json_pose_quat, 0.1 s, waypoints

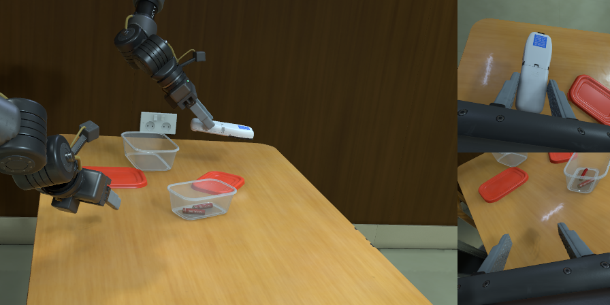R 361 -91 55, 0 84 -54, 100 0 0, 76. L 416 412 103, 65 29 -70, 37 -93 -5, 46. Camera 825 -1073 474, -22 94 -28, 96 26 11
{"right": {"position": [0.361, -0.091, 0.055], "rotation": [0.338, -0.620, -0.622, -0.337], "gripper": 0.076}, "left": {"position": [0.416, 0.412, 0.103], "rotation": [0.094, -0.909, -0.163, -0.373], "gripper": 0.046}}

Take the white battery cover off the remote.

{"right": {"rotation": [0.335, -0.626, -0.618, -0.339]}, "left": {"position": [0.414, 0.387, 0.126], "rotation": [0.082, -0.929, -0.108, -0.343], "gripper": 0.036}}
